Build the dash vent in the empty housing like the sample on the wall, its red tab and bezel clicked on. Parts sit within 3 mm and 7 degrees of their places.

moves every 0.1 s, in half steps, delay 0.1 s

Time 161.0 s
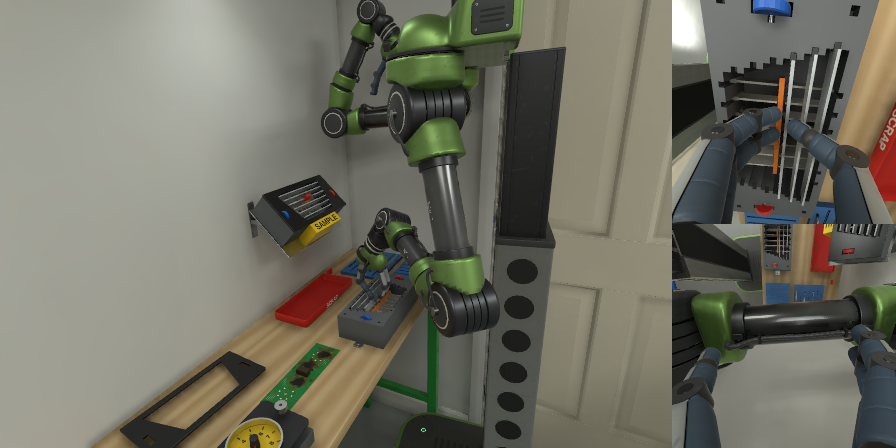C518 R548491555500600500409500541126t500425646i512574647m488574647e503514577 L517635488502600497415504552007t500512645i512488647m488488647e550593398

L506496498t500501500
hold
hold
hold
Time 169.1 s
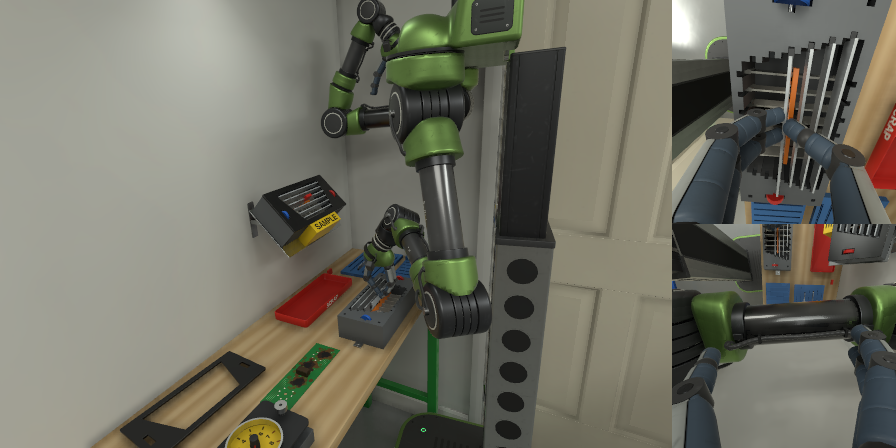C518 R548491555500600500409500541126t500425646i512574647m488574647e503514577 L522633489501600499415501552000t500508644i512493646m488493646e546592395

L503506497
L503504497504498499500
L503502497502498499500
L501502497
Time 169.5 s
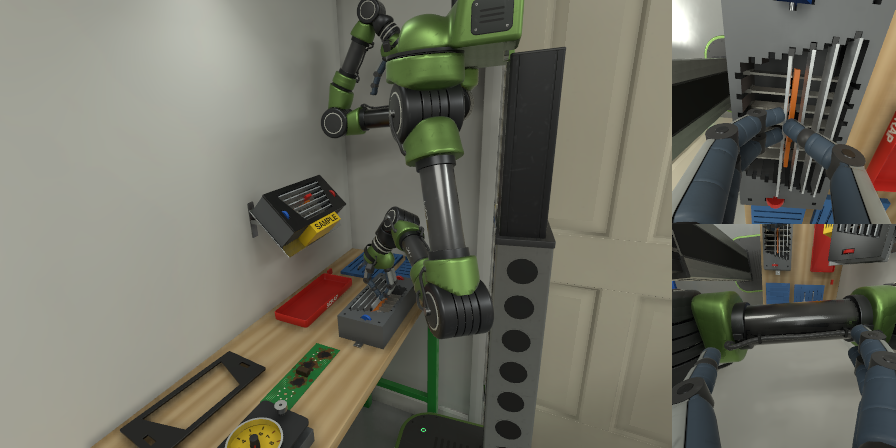C518 R548491555500600500409500541126t500425646i512574647m488574647e503514577 L522634488502600501414501552000t500508644i512493646m488493646e546591394

L499502498498500501500
L499502498496502501500
L502502499
L502502499497502503500
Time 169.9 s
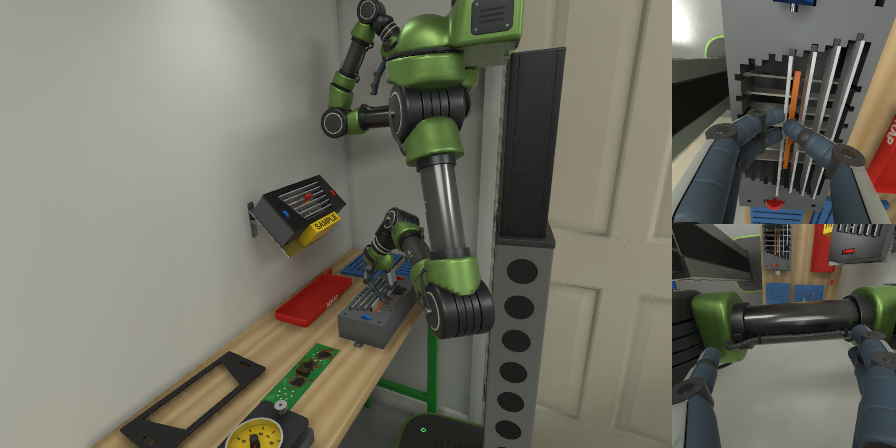C518 R548491555500600500409500541126t500425646i512574647m488574647e503514577 L522634488501600500414501552000t500508644i512493646m488493646e546591394

L504502500
L503500501
hold
hold
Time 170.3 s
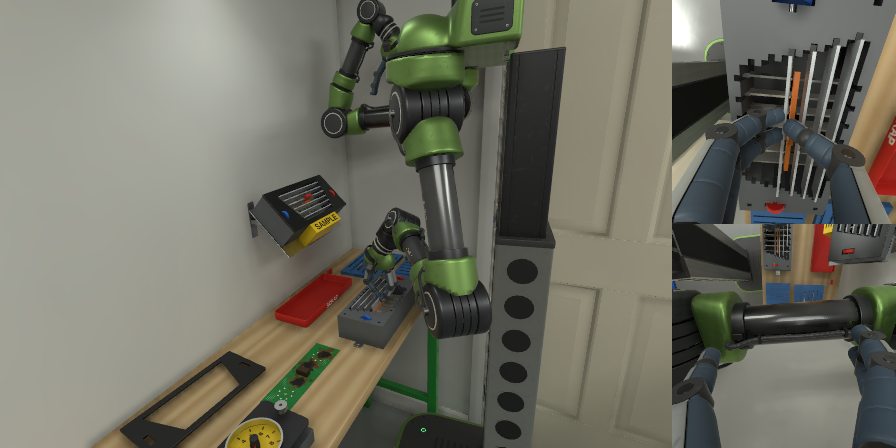C518 R548491555500600500409500541126t500425646i512574647m488574647e503514577 L522635488500600498415501552000t500508644i512493646m488493646e546592395

hold
Lt500490496i500509496m500510496
Lt500497499i500503499m500503499
Lt500501500i500499500m500499500
L504498499t500502500i500498500m500498500
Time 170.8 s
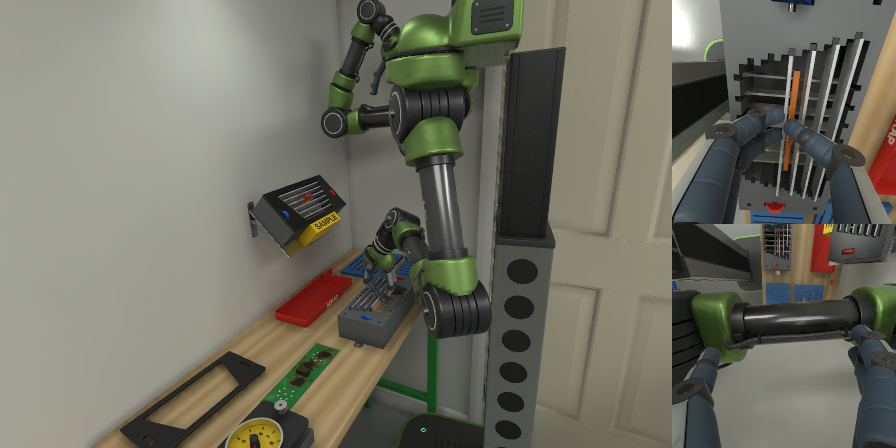C518 R548491555500600500409500541126t500425646i512574647m488574647e503514577 L522635488500600499415501552000t500509645i512492646m488492647e546592395

Lt500503500i500497500m500497500
hold
hold
Li500499500m500498500
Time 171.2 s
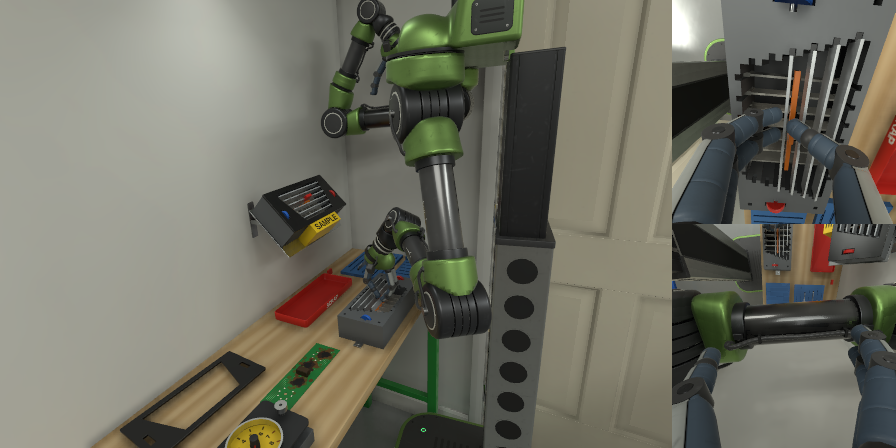C518 R548491555500600500409500541126t500425646i512574647m488574647e503514577 L522634488500600499415501552005t500512645i512489646m488490647e545592395

Lt500501500i500499500
Li500499500
L504498499
Lt500501500i500499500
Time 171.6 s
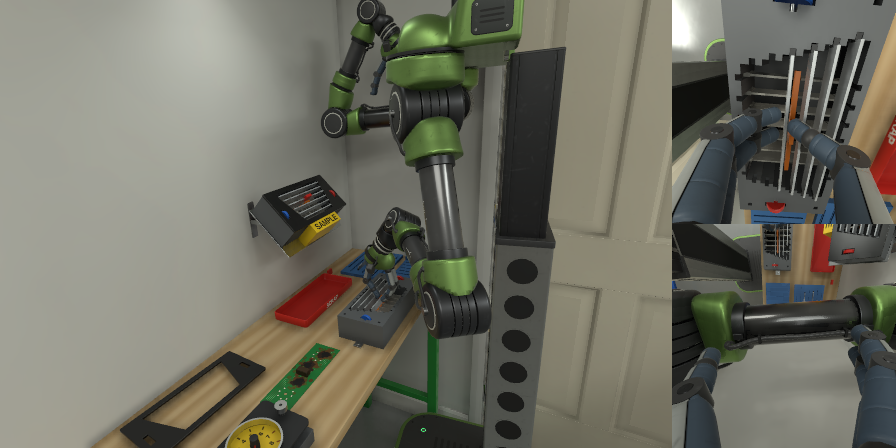C518 R548491555500600500409500541126t500425646i512574647m488574647e503514577 L522634488500600499415501552007t500512645i512489646m488488647e545592395

L506498498
L504498499
hold
hold
hold
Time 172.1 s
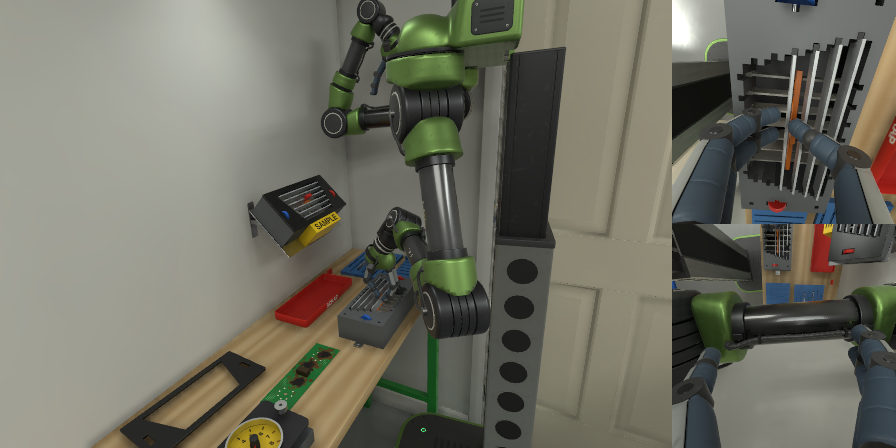C518 R548491555500600500409500541126t500425646i512574647m488574647e503514577 L523634488500600499415501552008t500513645i512488646m488488647e545591394

L505480509
L507464525
L505464564499500498500
L499480603499500496500
L495496637
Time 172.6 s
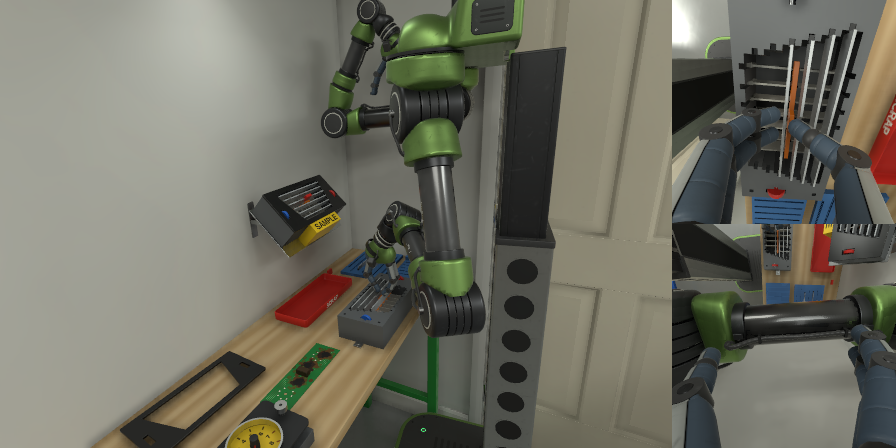C518 R548491555500600500409500541126t500425646i512574647m488574647e503514576 L523630494500600498415501552008t500513645i512488646m488488647e544596405

L491502656498498494500
L492504662
L490506664498498494500
L492508662
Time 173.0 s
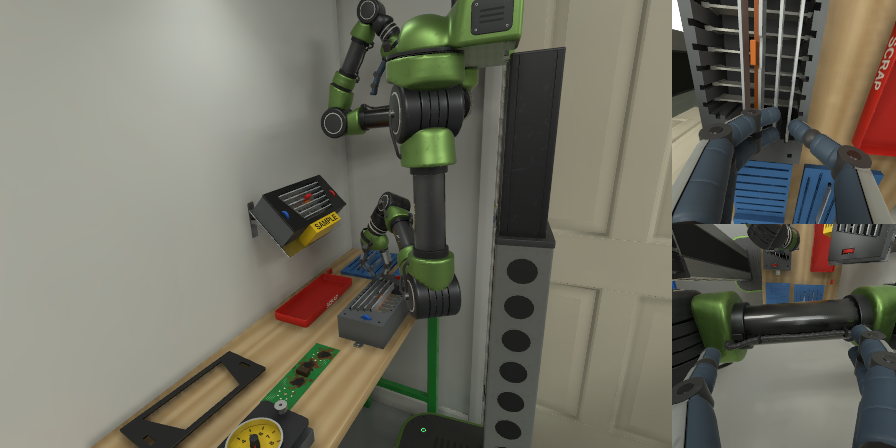C518 R548491555500600500409500541126t500425646i512574647m488574647e502514576 L522630520503600497414505552008t500513645i512488646m488488647e542601434

L491510660500500496500
L490518658501500497500
L492524657
L492532657
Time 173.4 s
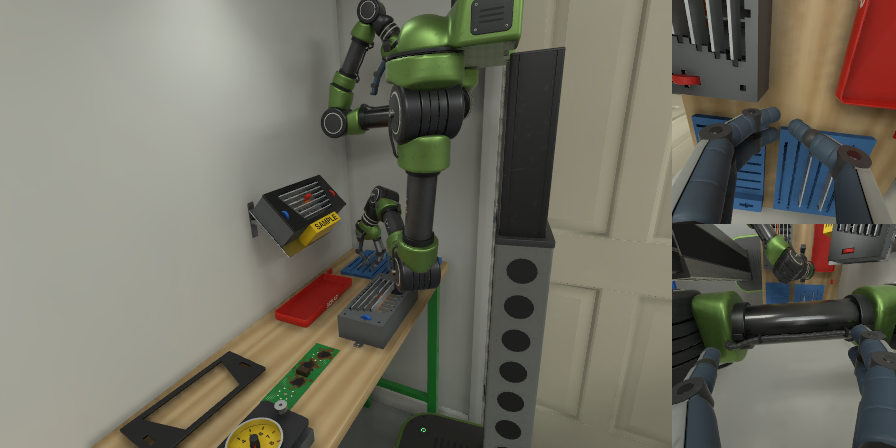C518 R548491555500600500409500541126t500425646i512574647m488574647e502514576 L520633548506600496414507551008t500513645i512488646m488488647e540597461

L494534657
L494534650
L493532638
L497536608
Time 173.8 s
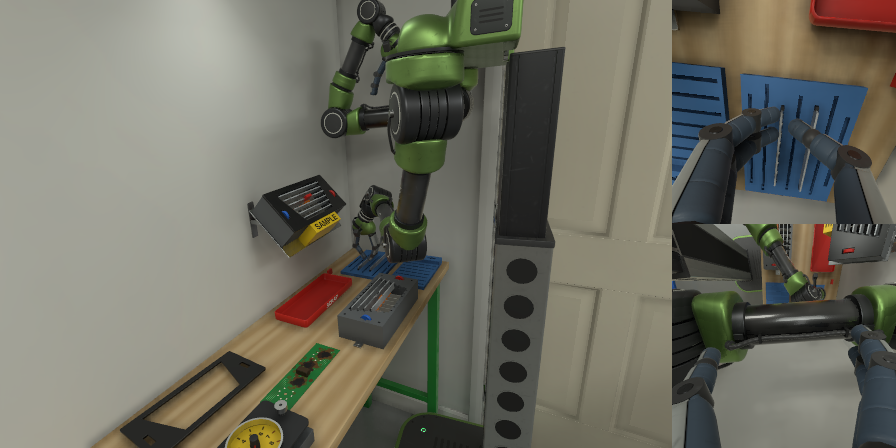C518 R549491555500600500409500541126t500425646i512574647m488574647e502514576 L519638575506600495414508551008t500513645i512488646m488488647e538586485

L500536577
L502528540
L502514516
L503504501
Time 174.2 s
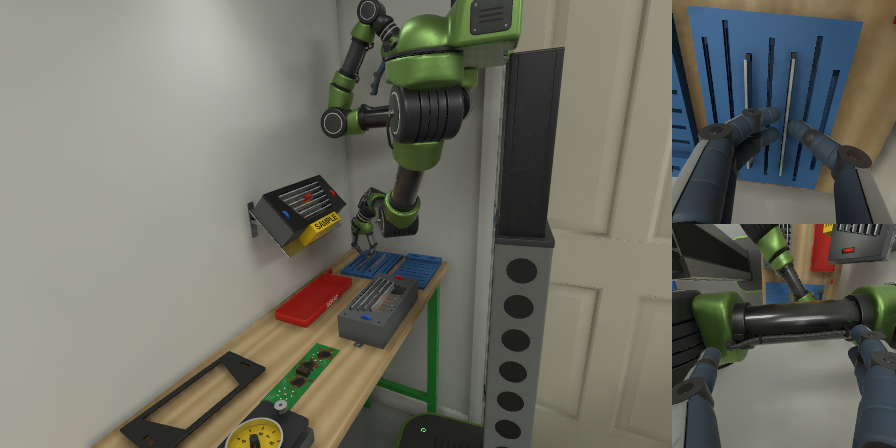C518 R549491555500600500409500541126t500425646i512574647m488574647e502514576 L519644588506600496414507551008t500513645i512488646m488488647e538578495

hold
hold
hold
hold
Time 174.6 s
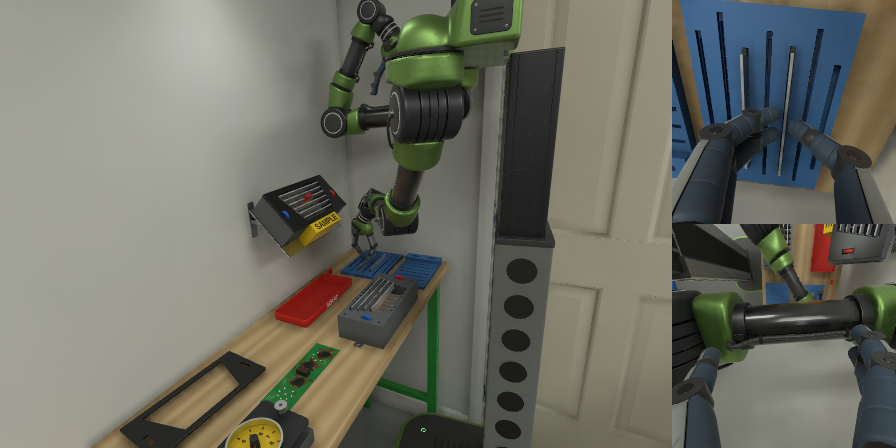C518 R549491555500600500409500541126t500425646i512574647m488574647e502514576 L519644588506600496414507551008t500513645i512488646m488488647e538578495

hold
L500498496
hold
hold
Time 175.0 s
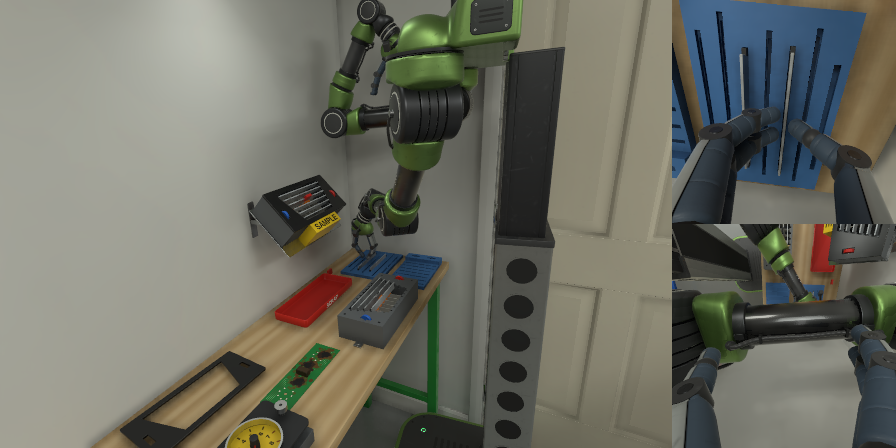C518 R549491555500600500409500541126t500425646i512574647m488574647e502514576 L519644588506600496414507551008t500513645i512488646m488488647e538579495

hold
hold
L499506498
L499516498
L499522496
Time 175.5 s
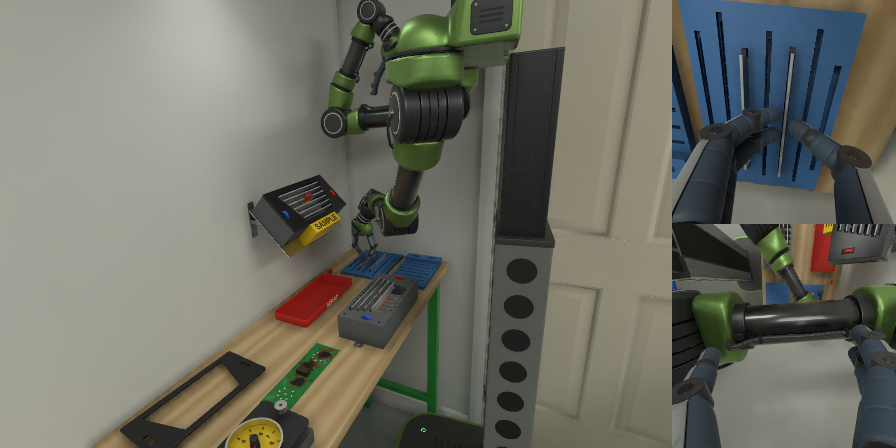C518 R549491555500600500409500541126t500425646i512574647m488574647e502514576 L519645588506600496414507551008t500513645i512488646m488488647e538578495

L499522498t500497500i500504500m500505500
L501518497t500496500i500505500
L501512497m500506499
Lt500496500i500505500m500505499
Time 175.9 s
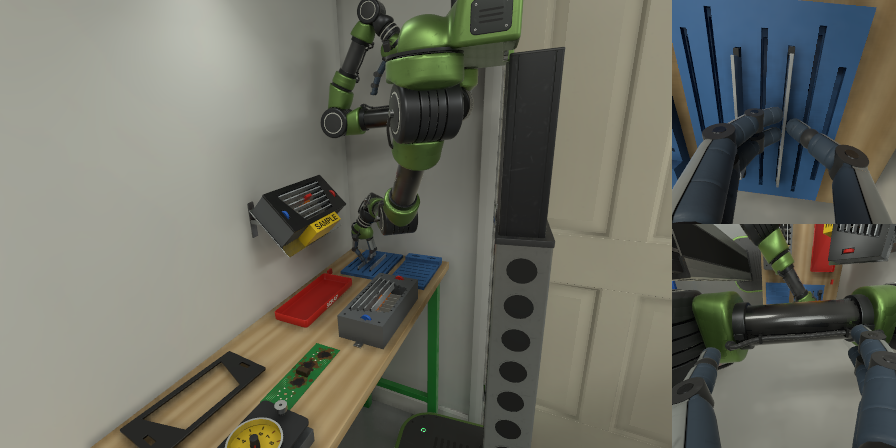C518 R549491555500600500409500541126t500425646i512574647m488574647e502514576 L519649588506600496414507551002t500510645i512492647m488492647e538578496

Lt500498499i500502499m500503499
Lt500493496i500506497m500507497
Lt500487493i500510495m500511495
Lt500486493i500511495m500512494
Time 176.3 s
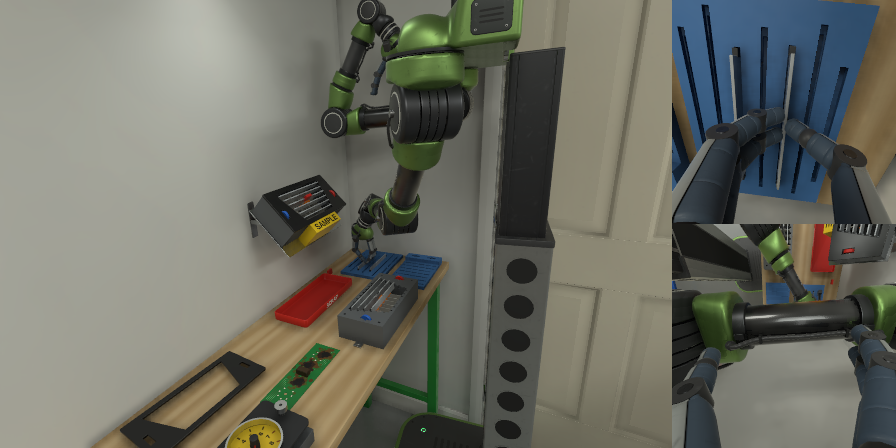C518 R549491555500600500409500541126t500425646i512574647m488574647e502514576 L519649588506600496414507551000t500509644i512493646m488493646e538578496

L499494498
L499476496
L499454492
L497426469503500503500
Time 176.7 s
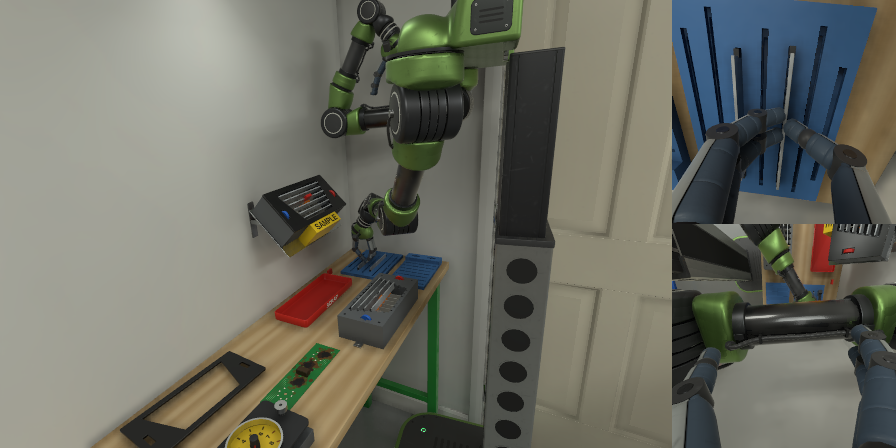C518 R549491555500600500409500541126t500425646i512574647m488574647e502514576 L519646588506600496414507551000t500508644i512493646m488494646e538579495

L497410441504500505500
L500406406505500509500
L503414379505500509500
L510442355
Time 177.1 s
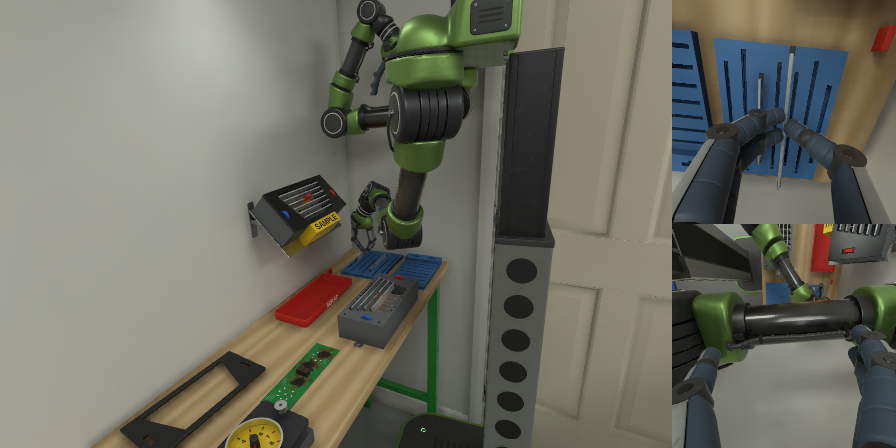C518 R549491555500600500409500541126t500425646i512574647m488574647e502514576 L518632575502600500414502551000t500508644i512493646m488494646e539588481

L516470342
L520492336
L522500335
L522502335
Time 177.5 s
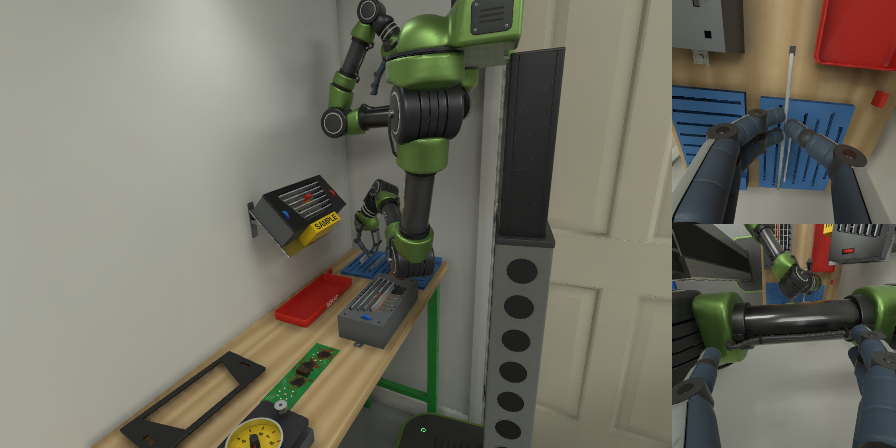C518 R549491555500600500409500541126t500425646i512574647m488574647e503514577 L520628549501600501414500551000t500508644i512493646m488494646e541598457

L521502333
L521502333
L521502333
L522502335
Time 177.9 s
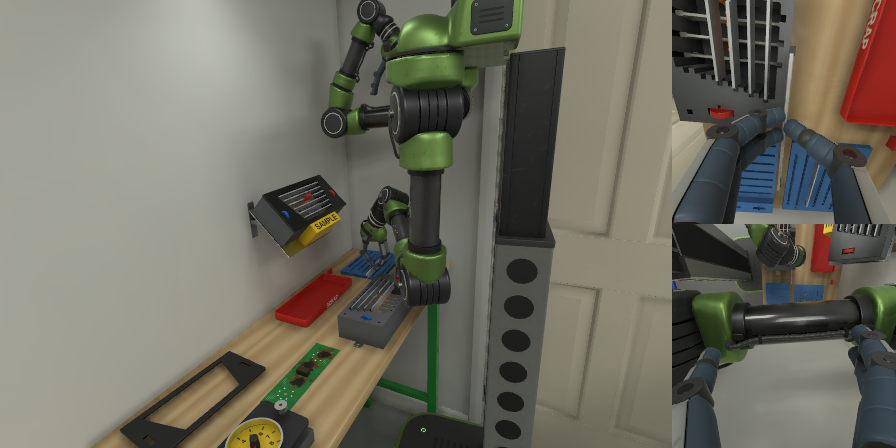C518 R549491555500600500409500541126t500425646i512574647m488574647e503514577 L524628521501600501414500551000t500508644i512493646m488494646e542600430

L522502339
L518502358
L514504381
L509510411
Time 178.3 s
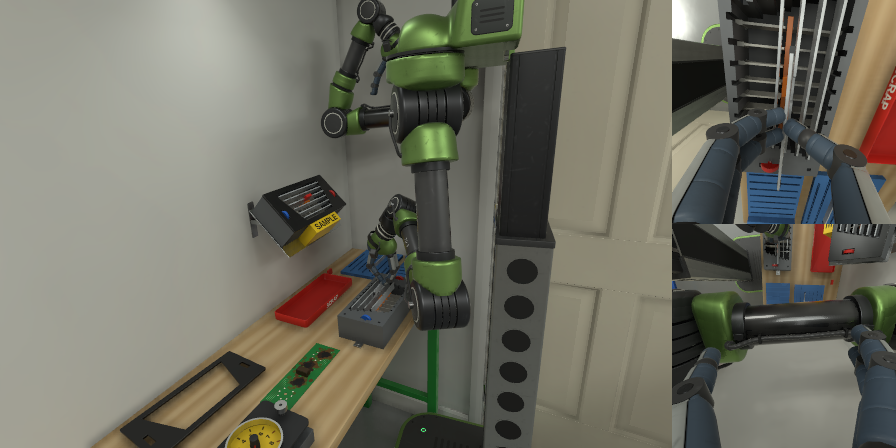C518 R548491555500600500409500541126t500425646i512574647m488574647e503514577 L526628496501600501414500551000t500508644i512493646m488494646e542595403

L505516436
L503514463
hold
hold
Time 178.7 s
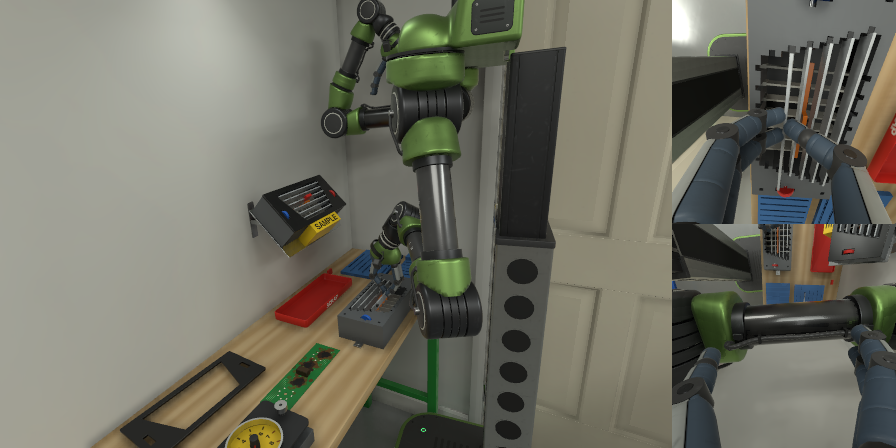C518 R548491555500600500409500541126t500425646i512574647m488574647e503514577 L527631487501600500414501551000t500508644i512493646m488494646e542591393

hold
hold
L502500499
hold
L503502501
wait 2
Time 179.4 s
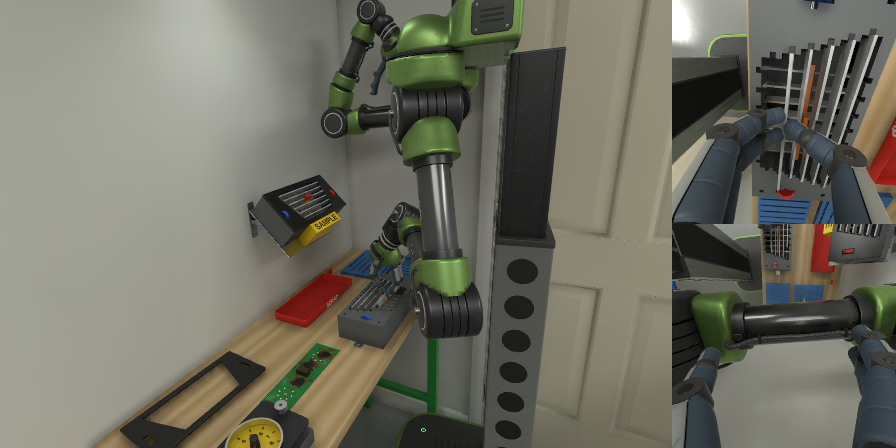C518 R548491555500600500409500541126t500425646i512574647m488574647e503514577 L527631487501600500414501551000t500508644i512493646m488494646e542591394

hold
L504504500501500502500
L504508500500502504500
L504510500
L504510499501502502500
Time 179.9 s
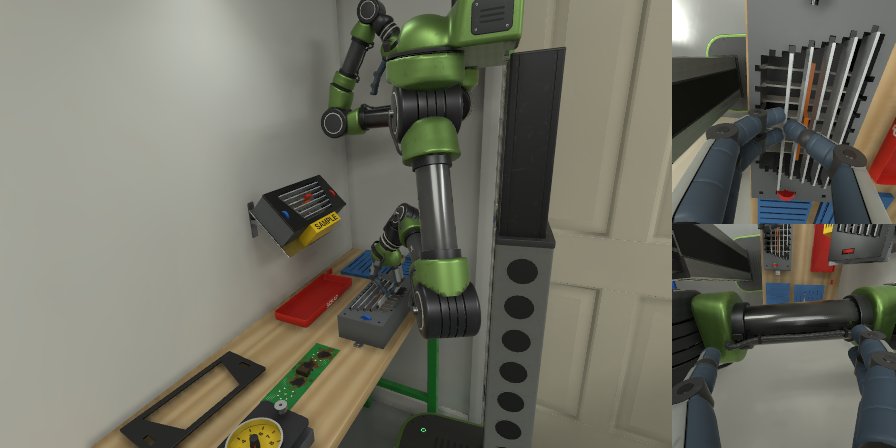C518 R548491555500600500409500541126t500425646i512574647m488574647e503514577 L527632488499600500415499552000t500508644i512493646m488494646e541591394

L502508499502500499500
L501508497504500499500
L503506497504498499500
hold
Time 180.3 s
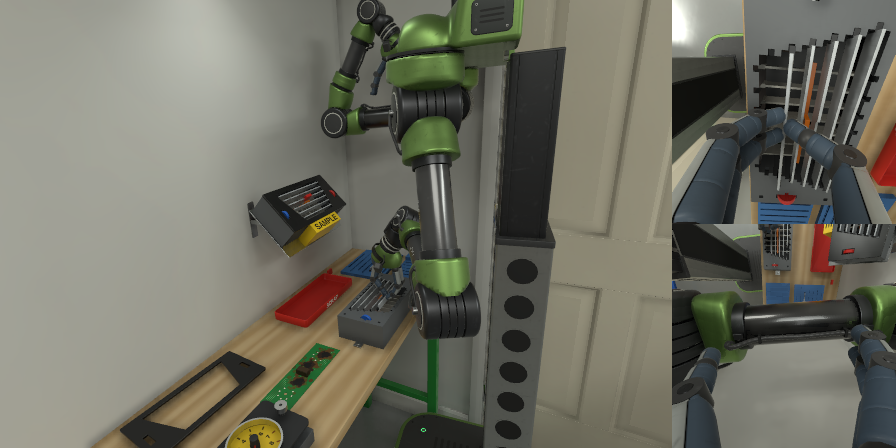C518 R548491555500600500409500541126t500425646i512574647m488574647e503514577 L527634488500600502415499552000t500508644i512493646m488494646e541590392

L503502497
L501502497i500511494
L499504498498500501500
L499504498496500501500
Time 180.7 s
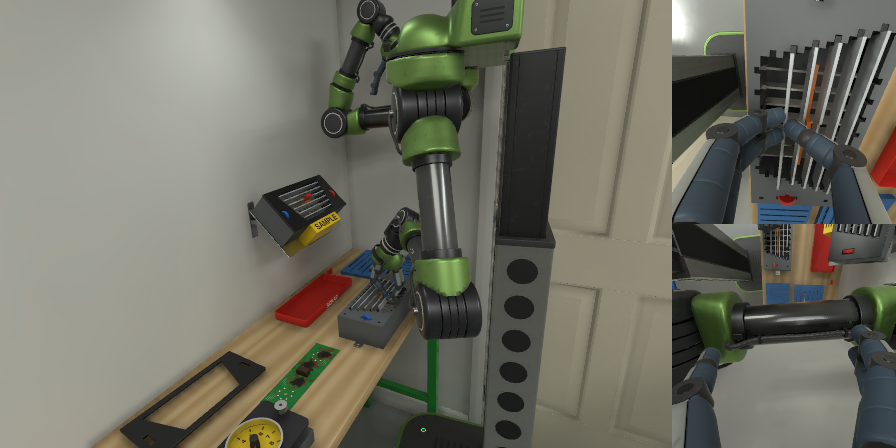C518 R548491555500600500409500541126t500425646i512574647m488574647e503514577 L527634487500600502414499552000t500508644i512494646m488494646e541590391

L502502499494502502500
hold
L503500501497502503500
L503502501
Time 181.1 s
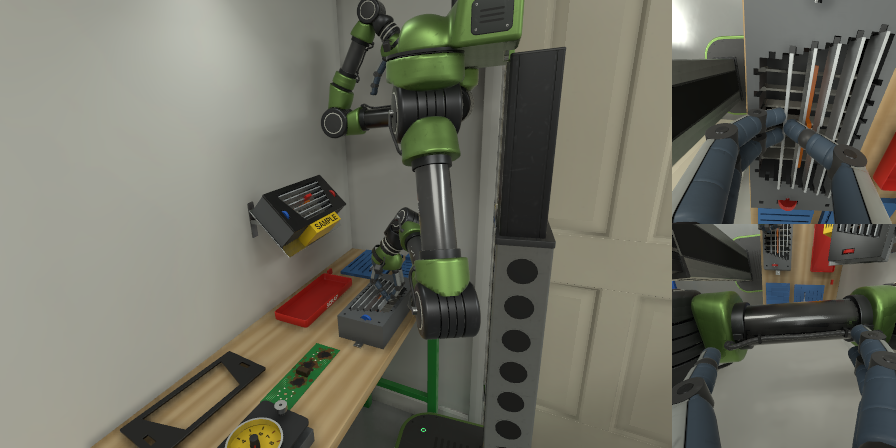C518 R548491555500600500409500541126t500425646i512574647m488574647e503514577 L527635487499600499415499552000t500508644i512493645m488494646e541591393

hold
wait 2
Lt500491496i500508496m500509496
L502498499t500497499i500503499m500503499
Lt500501500i500499500m500499500
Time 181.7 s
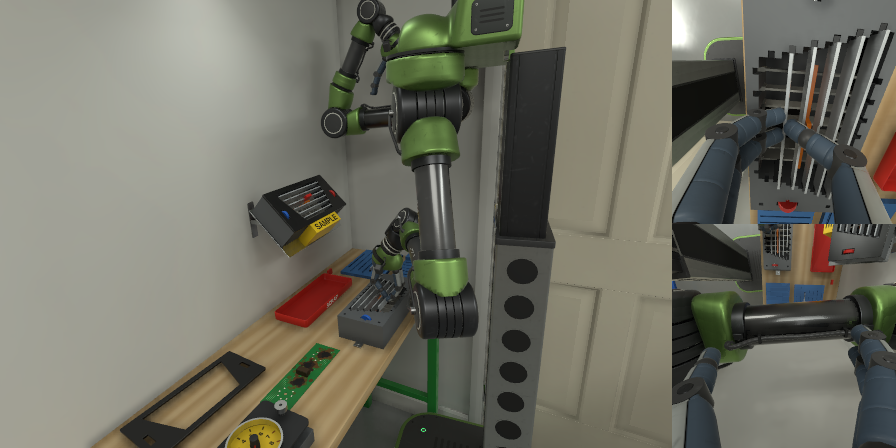C518 R548491555500600500409500541126t500425646i512574647m488574647e503514577 L527635487498600499415499553000t500509644i512493646m488493646e540591393

Lt500502500i500498500m500498500
L504498499
hold
hold
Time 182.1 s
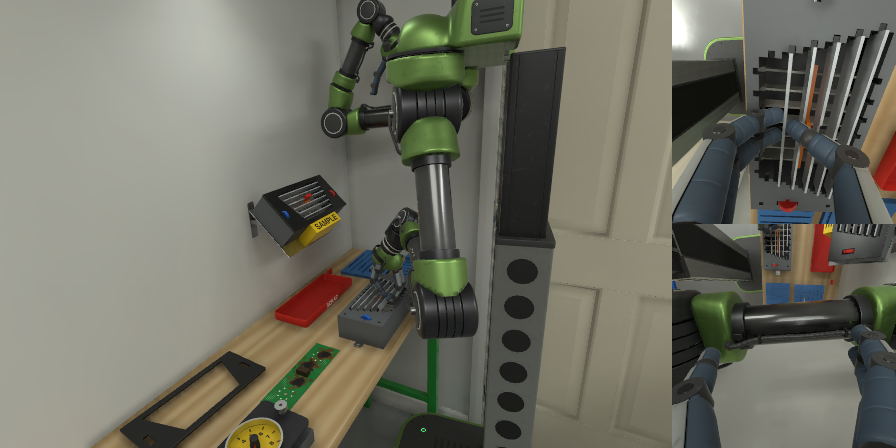C518 R548491555500600500409500541126t500425646i512574647m488574647e503514577 L527635487498600499415499553003t500511644i512491646m488491646e540591393

hold
L504498499
hold
L506496498
hold
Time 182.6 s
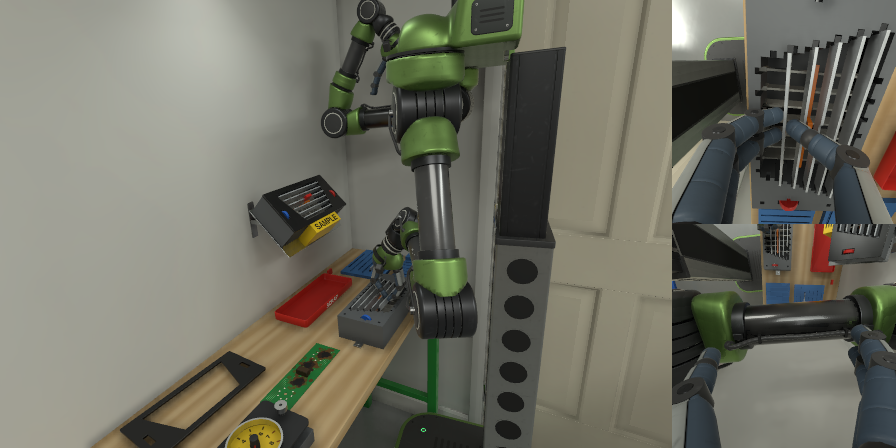C518 R548491555500600500409500541126t500425646i512574647m488574647e503514577 L528634487498600499415499553003t500511644i512491646m488491646e540591393

L504498499
hold
hold
L503488501
L504476505
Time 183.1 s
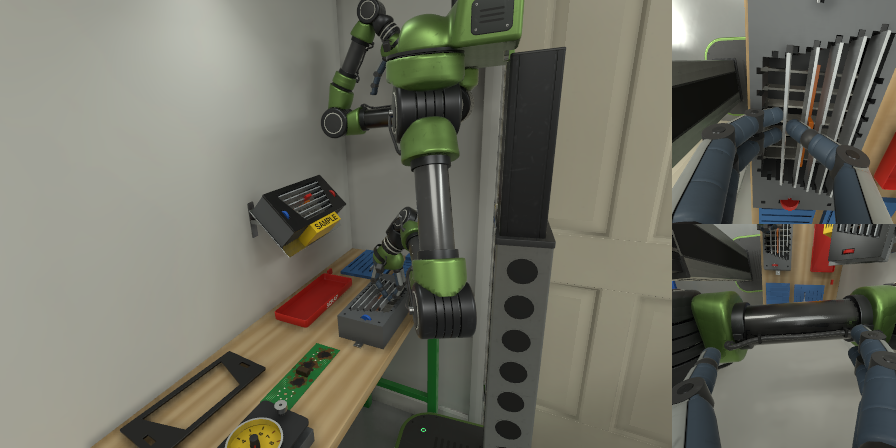C518 R548491555500600500409500541126t500425646i512574647m488574647e503514577 L528634487498600499415499552003t500511644i512491646m488491646e539591393

L506468510
L508470514
L507480512
Li500499500m500497500
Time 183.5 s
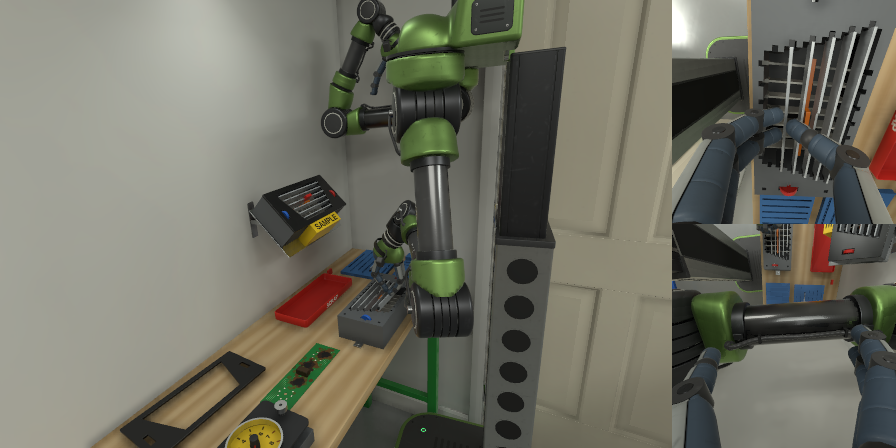C518 R548491555500600500409500541126t500425646i512574647m488574647e503514577 L529629489498600499415499552003t500511644i512491646m488491646e539592396

Lt500501501i500498501
L502498499t500502501
Lt500502501i500498501
hold
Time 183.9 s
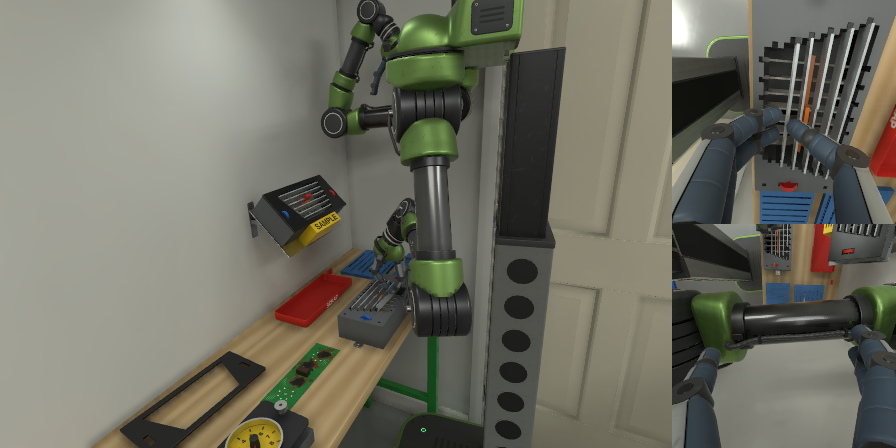C518 R548491555500600500409500541126t500425646i512574647m488574647e503514577 L529629489498600499415499553006t500512645i512489647m488489646e539593397

Lm500499500
L495500491500498500500t500504500i500496500m500496500
L479502474501498497500i500496500
L469502458
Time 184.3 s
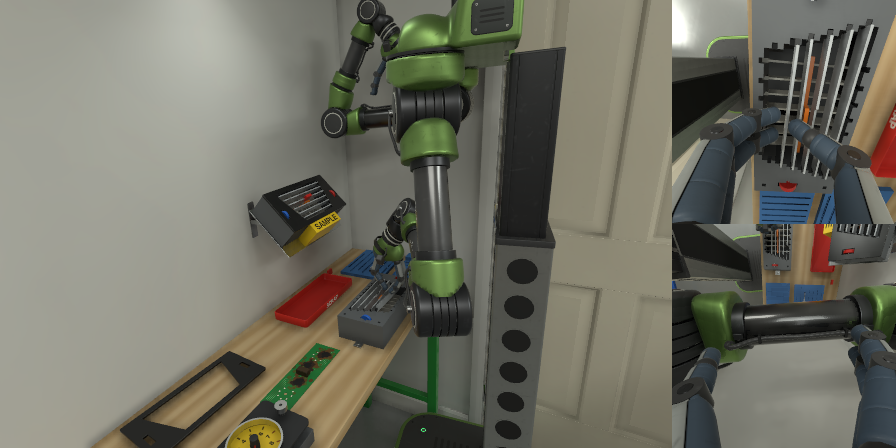C518 R548491555500600500409500541126t500425646i512574647m488574647e503514577 L527629488498600499415499552012t500515645i512486647m488486646e540592395

L465502453501498497500
L472502461
hold
hold
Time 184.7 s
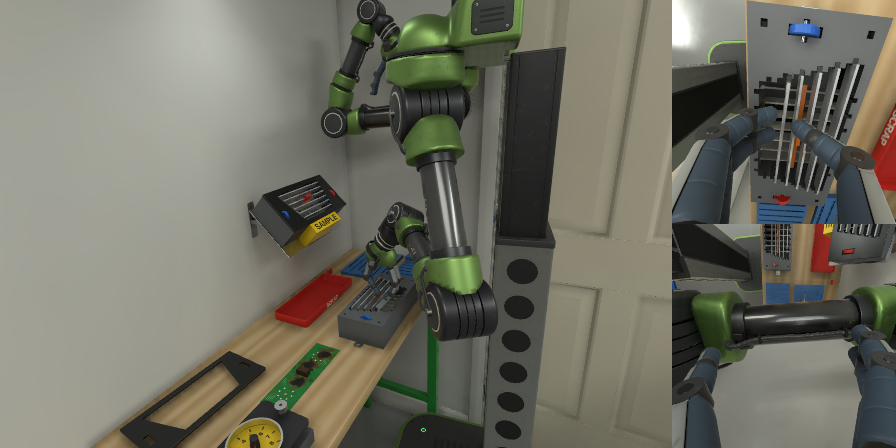C518 R548491555500600500409500541126t500425646i512574647m488574647e503514577 L522629481500600500414500551015t500516645i512485647m488485646e547588388

hold
hold
L504510499
L505520496
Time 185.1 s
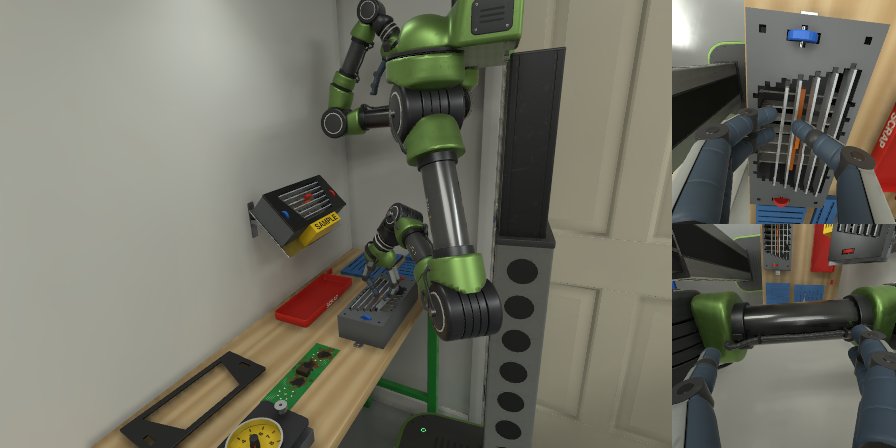C518 R548491555500600500409500541126t500425646i512574647m488574647e503514577 L522630482500600500414500551015t500516645i512485647m488485646e547588388

L507524495
L507518495
L509510496
L509504496
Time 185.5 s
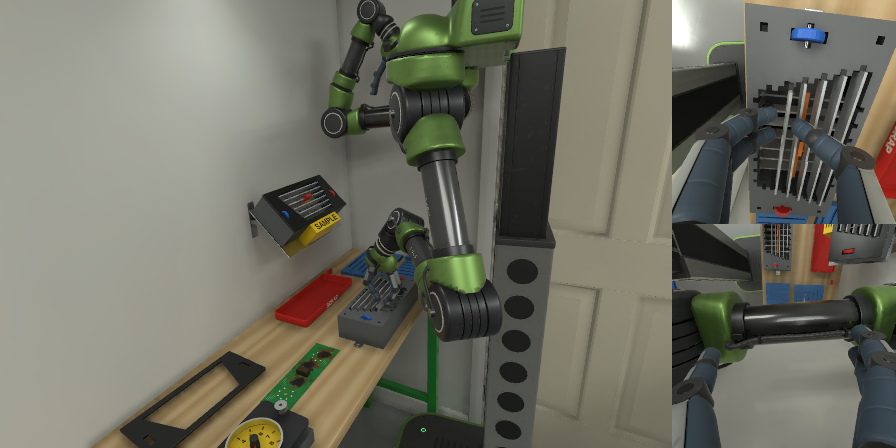C518 R548491555500600500409500541126t500425646i512574647m488574647e503514577 L523633481500600500414500551015t500516645i512485647m488485646e546587387

L509500496
hold
L507498497
L507500497
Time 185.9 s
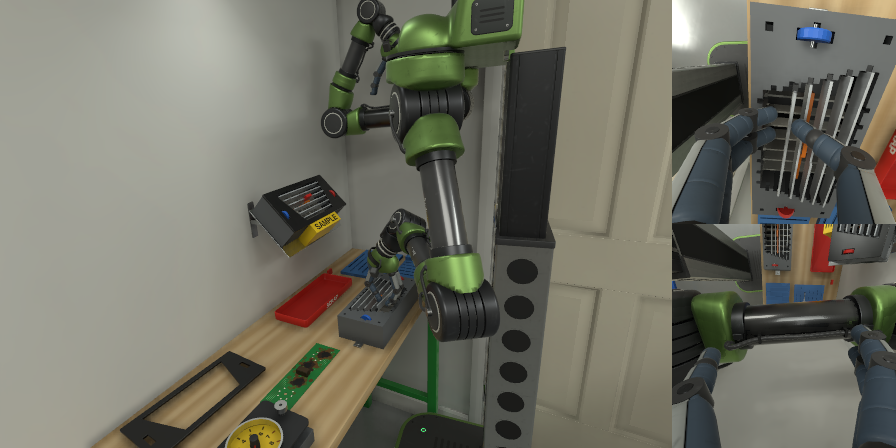C518 R548491555500600500409500541126t500425646i512574647m488574647e503514577 L524633480500600500414500551015t500516645i512485647m488485646e545587386

L509500495
L507500495
L507496495
L507490497
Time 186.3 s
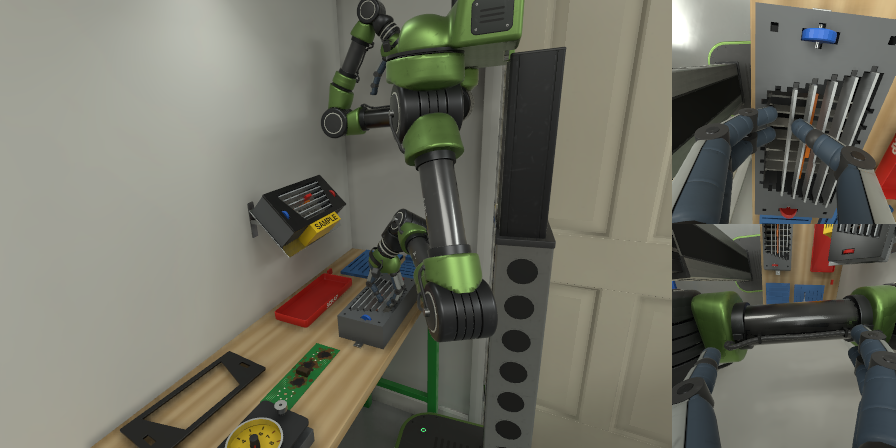C518 R548491555500600500409500541126t500425646i512574647m488574647e503514577 L525633480500600500414500551015t500516645i512485647m488485646e544586385

L506480498
L504474499
L502478499
hold
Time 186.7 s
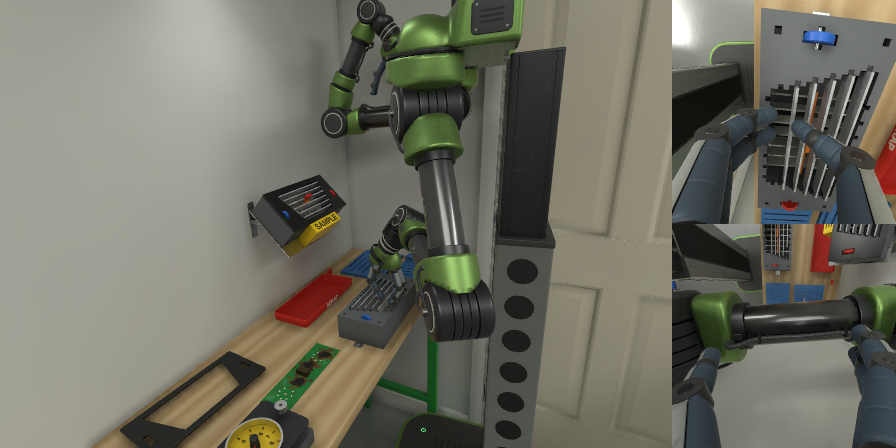C518 R548491555500600500409500541126t500425646i512574647m488574647e503514577 L525630479500600500414500551015t500516645i512485647m488485646e543587385

hold
hold
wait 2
L505500535t500499500i500501500m500501500
L505500573499500498500t500494498i500505498m500504499
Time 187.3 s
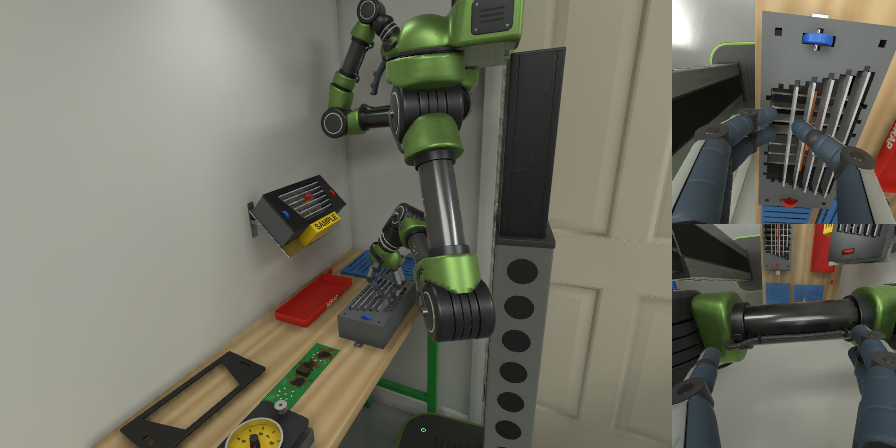C518 R548491555500600500409500541126t500425646i512574647m488574647e503514577 L525629480500600500414500551015t500516645i512485647m488485646e543587386

L506502616499500496500t500499500i500502500m500501500
L506502639t500494498i500506498m500505498
L508504653499500496500t500500501i500500501m500501501
L509502657499500496500t500497499i500503499m500503499
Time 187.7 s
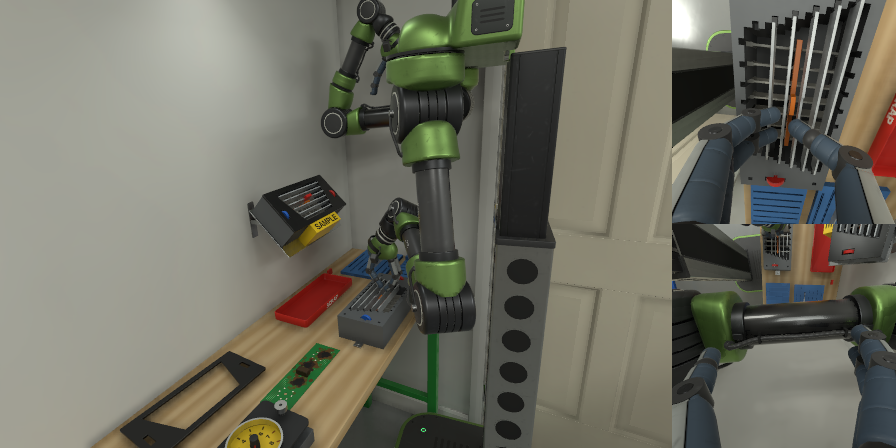C518 R548491555500600500409500541126t500425646i512574647m488574647e502514576 L526630502502600499414502551006t500511644i512489646m488488645e542597411

L508502655498500494500t500502501i500498501m500499501
L508502655
L507504656499500496500t500502501m500499501
L507506656499500496500t500501501
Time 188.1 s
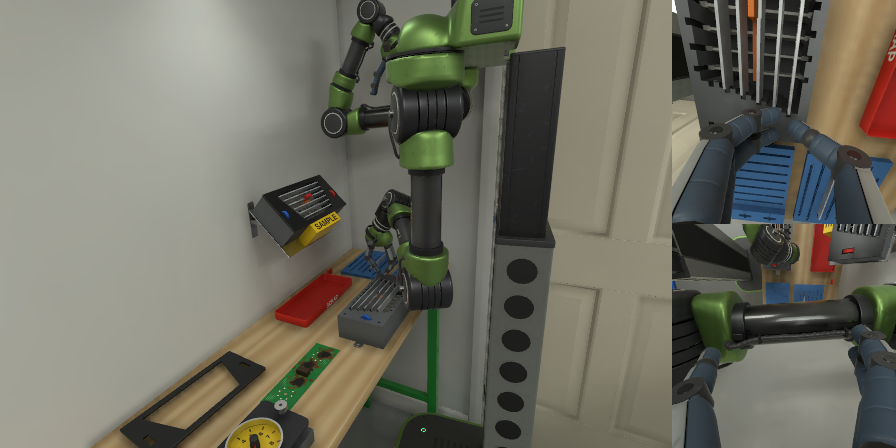C518 R548491555500600500409500541126t500425646i512574647m488574647e502514576 L528631529504600497414505551008t500513645i512488646m488488646e542600439

L506512654
L505522652
L506530650
L507536647
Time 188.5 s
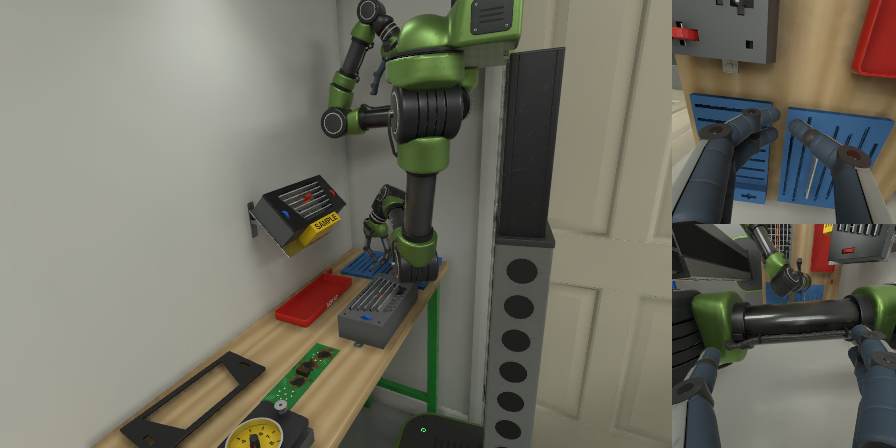C518 R548491555500600500409500541126t500425646i512574647m488574647e502514576 L529634555506600495414507551009t500514646i512488646m488488647e542596464

L506536639
L507536628
L505538601
L506538571
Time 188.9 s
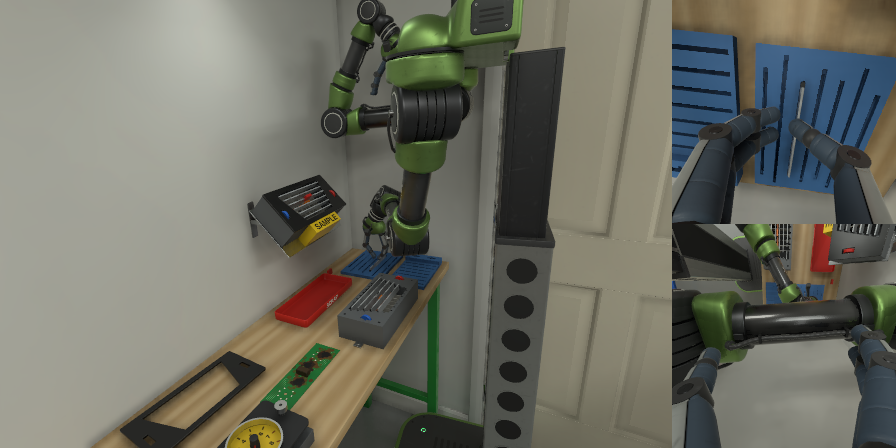C518 R549491555500600500409500541126t500425646i512574647m488574647e502514576 L530641578506600495414507551009t500514646i512488646m488488647e542586485

L505528536
hold
hold
L501500497
